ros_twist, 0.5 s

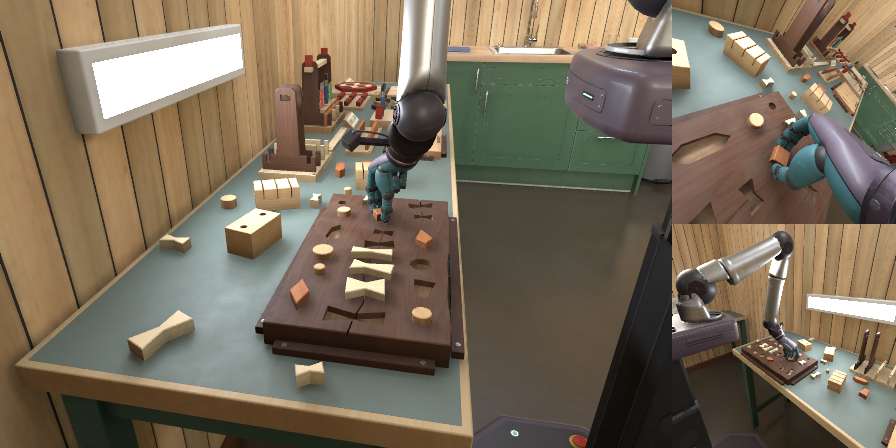R 432 -76 53, 0 0 -100, 42 -91 0, 25, tips 15 27 124, 24 68 125, 6 68 125, -10 43 56, -22 42 51. Base. Camera 354 763 429, 18 -88 -43, -98 -19 -1

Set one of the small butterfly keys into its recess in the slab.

twist: {linear: {x: 0.000, y: 0.000, z: 0.000}, angular: {x: 0.00, y: 0.00, z: 0.00}}
gripper: {position: 0.037}
thumb: {thumb_x: 0.000, thumb_y: -0.008, thumb_z: 0.000}
index: {index_x: 0.000, index_y: 0.007, index_z: 0.000}
middle: {middle_x: 0.000, middle_y: 0.007, middle_z: 0.000}
ring: {ring_x: 0.000, ring_y: -0.006, ring_z: 0.016}
little: {little_x: 0.001, little_y: -0.005, little_z: 0.014}
cmd_vel: {linear: {x: 0.000, y: 0.000}, angular: {z: 0.000}}
